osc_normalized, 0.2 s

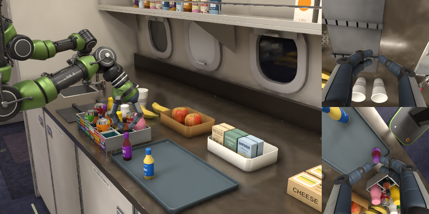R 443 -255 134, 0 0 -100, -69 72 0, 16, tips 0 -17 144, 12 17 145, -12 17 145. L 636 373 127, 0 0 -100, 16 99 0, 12, tips 0 15 145, 12 -14 147, -12 -14 146. Base. Camera -191 -1174 579, 62 72 -32, 76 -65 -1

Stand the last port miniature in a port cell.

[0.001, -0.002, -0.114, 0.000, 0.000, 0.000, 0.67, 0.000, -0.039, 0.016, 0.000, 0.027, 0.010, 0.000, 0.028, 0.010, 0.000, 0.000, 0.000, 0.000, 0.000, 0.000, 0.81, 0.000, 0.000, 0.000, 0.000, 0.000, 0.000, 0.000, 0.000, 0.000, 0.000, 0.000, 0.000]
